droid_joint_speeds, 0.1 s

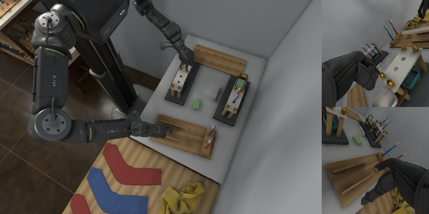R joints 78 62 -128 103 18 -14 64, 443 -267 121, 0 0 -100, 82 57 0, 81, tips 13 -11 103, 20 89 104, 5 89 105, -8 34 56, -18 33 50. L joints -12 23 -23 123 5 -52 19, 411 108 165, 21 -14 -97, -93 29 -24, 0, tips 17 -37 68, 14 -40 105, 5 -37 62, -9 -34 56, -19 -32 50. Torso joints 925. Base. Camera 613 -443 978, -25 32 -92, 88 46 -8

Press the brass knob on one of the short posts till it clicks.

[0.00, 0.00, 0.00, 0.00, 0.00, 0.00, 0.00, 0.00, 0.000, 0.000, 0.000, 0.000, 0.000, 0.000, 0.000, 0.000, 0.000, 0.000, 0.000, 0.000, 0.000, 0.000, 0.000, -0.02, -0.02, -0.01, -0.12, -0.03, 0.13, -0.01, 1.00, 0.000, 0.000, 0.000, 0.000, 0.000, 0.000, 0.000, 0.000, 0.000, 0.000, 0.000, 0.000, 0.000, 0.000, 0.000, 0.000, 0.000, 0.000, 0.00]
